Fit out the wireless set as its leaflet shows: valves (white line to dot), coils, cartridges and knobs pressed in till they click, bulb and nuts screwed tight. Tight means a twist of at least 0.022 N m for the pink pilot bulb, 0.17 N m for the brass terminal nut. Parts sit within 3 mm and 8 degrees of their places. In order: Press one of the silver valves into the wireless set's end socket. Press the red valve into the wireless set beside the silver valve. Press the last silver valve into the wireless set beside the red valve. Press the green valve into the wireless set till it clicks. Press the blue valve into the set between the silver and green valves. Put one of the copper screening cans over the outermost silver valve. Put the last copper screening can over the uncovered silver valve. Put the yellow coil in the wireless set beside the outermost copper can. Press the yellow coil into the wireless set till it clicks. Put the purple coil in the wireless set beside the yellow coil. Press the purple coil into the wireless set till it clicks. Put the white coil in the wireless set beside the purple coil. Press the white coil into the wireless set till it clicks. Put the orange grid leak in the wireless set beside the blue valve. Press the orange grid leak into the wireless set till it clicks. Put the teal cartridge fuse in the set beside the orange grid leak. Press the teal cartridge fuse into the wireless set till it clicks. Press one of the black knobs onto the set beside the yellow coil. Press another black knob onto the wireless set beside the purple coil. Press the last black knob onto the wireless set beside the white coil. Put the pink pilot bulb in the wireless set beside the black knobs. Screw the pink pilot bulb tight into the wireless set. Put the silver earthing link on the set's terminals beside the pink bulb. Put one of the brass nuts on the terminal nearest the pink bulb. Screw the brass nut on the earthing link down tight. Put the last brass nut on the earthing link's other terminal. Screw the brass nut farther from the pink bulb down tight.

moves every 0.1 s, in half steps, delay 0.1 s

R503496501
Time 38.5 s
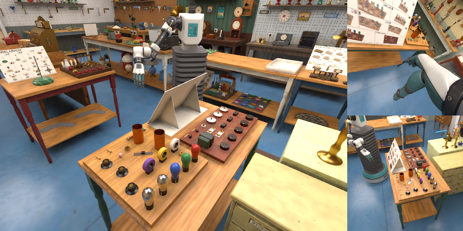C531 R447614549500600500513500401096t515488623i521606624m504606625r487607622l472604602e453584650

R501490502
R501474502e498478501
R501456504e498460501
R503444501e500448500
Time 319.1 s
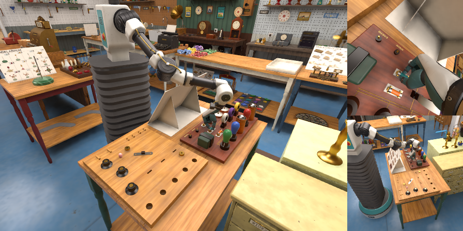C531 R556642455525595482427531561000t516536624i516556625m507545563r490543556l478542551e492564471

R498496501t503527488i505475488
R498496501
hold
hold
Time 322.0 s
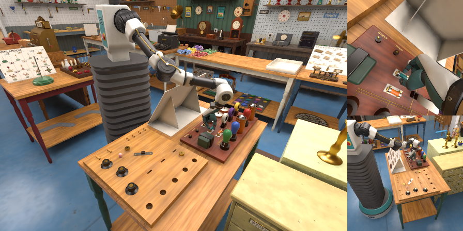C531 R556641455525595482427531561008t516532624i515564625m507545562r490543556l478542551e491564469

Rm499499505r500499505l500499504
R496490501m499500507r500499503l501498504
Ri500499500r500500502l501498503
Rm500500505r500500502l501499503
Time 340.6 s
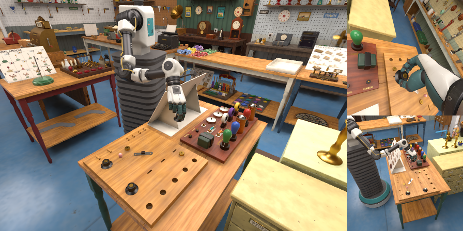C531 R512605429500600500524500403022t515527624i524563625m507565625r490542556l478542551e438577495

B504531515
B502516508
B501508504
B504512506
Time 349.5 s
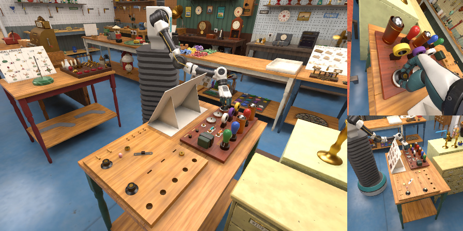C531 R590638513500600500519500402022t514526624i523562626m506565625r490543556l478542551e514581576

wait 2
R499504503t502519495i499491497m500494498
R499508503t502521494i499489496m500493497
R499512503
R499514503
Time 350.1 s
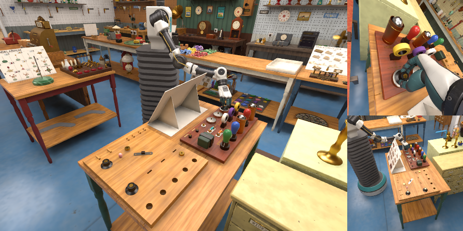C531 R590638513501600500519500402022t514526624i523562625m506564625r490543556l478542551e514581576

R499518503t503522494
R499522503501500502500
R497524503
R497528503i499492497m500492498
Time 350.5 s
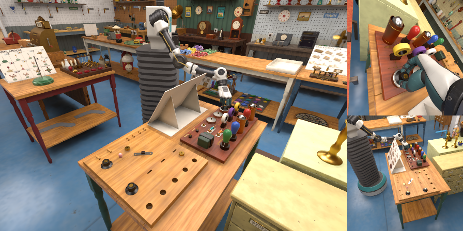C531 R590639513501600499519499402022t514525624i524560625m506564624r490543556l478542551e515581576

R497530503
R497530503
hold
R497528505
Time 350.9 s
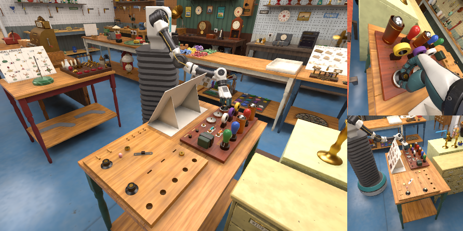C531 R590639513501600499519499402022t514524624i524559624m506563623r490543556l478542551e515580576

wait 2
R497524505t501512497i499496499m500497499
R497520505t500501500i500500501m500499500
R497516505t500498500i500502500m500502500
R496512506t501497500i500505500m500505501
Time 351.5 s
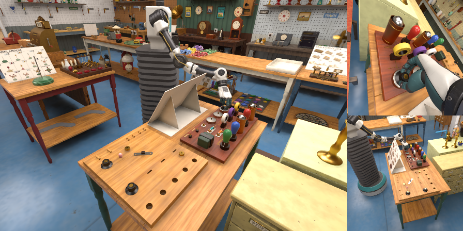C531 R591639513501600499519499402023t513523624i524559624m506563623r490543556l478542551e516580576

R496506506t501492499i501515500m500512501r500499502l500499501
R496496506t502491500i501520501m500516502r500500504l501498505
R496468506t502491500i500515500m500510501r500499504l500499504
R497434503t501498500i499505500m500503501l501498504
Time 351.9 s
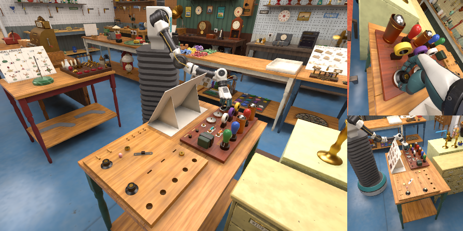C531 R590640513500600500519500402043t514516624i525574625m506575624r490543558l478540553e515581576

R499408503t500502500i499499500r500497504l500499504
R497398499r500498504l501499504
R491396491500494500500t500502500r500499504
R480402477500486500500
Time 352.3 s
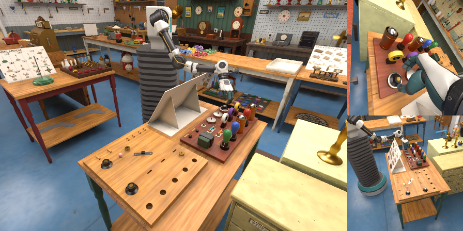C531 R590625513500600500519500402049t515514624i524578625m506578625r490540563l479539558e513581574

R465422463501476502500t500501500r500500502
R456440451501468502500
R451458447502464499500
R450468445502462499500
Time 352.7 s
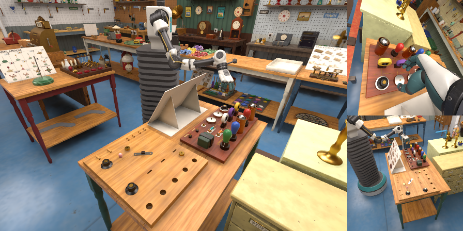C531 R584609506500600500533500406047t515515624i524578625m506578625r490540566l479539559e505580563

R451474447502464499500
R457476453500468500500
R472482472500480500500
hold
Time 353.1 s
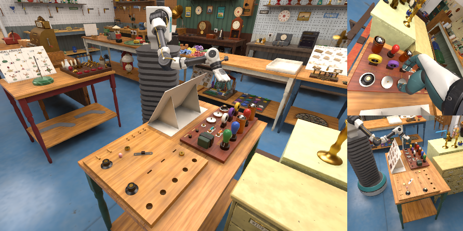C531 R575604495500600500556501417047t515515624i524578625m506578625r490540566l479539559e488573547

hold
hold
hold
hold
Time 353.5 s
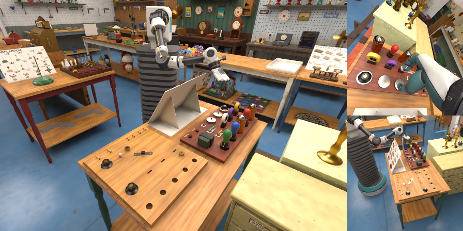C531 R573603494500600501559501419047t515515624i524578625m506578625r490540566l479539559e486571545

hold
B499499500
B498496500
B497494500
B495491500
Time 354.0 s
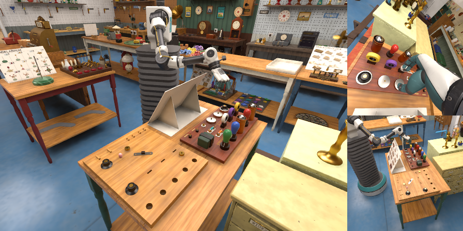C531 R573603493500600501558501419047t515515624i524578625m506578625r490540566l479539559e485571544

B493488500
B492486500
B491484500
B490482500
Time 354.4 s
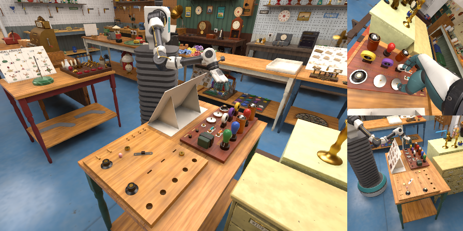C531 R570603488500600501558501419047t515515624i524578625m506578625r490540566l479539559e482571540

B489480500
B487477500
B486475500
B485473500
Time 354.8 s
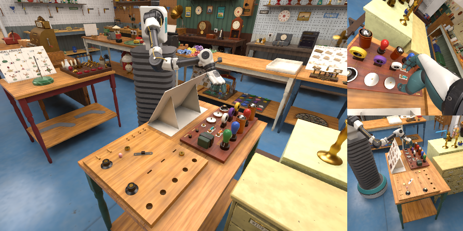C531 R563603481500600501558501419047t515515624i524578625m506578625r490540566l479539559e476571532

B484471500
B483469500
B482468500
B481467500
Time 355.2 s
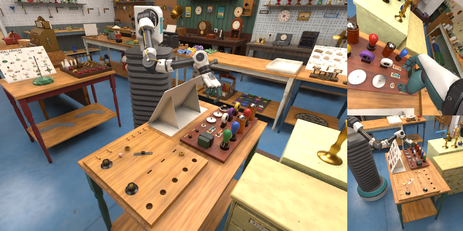C531 R554603469500600501558501419047t515515624i524578625m506578625r490540566l479539559e467571520

B480465500
B480464500
B480463500
B479462500
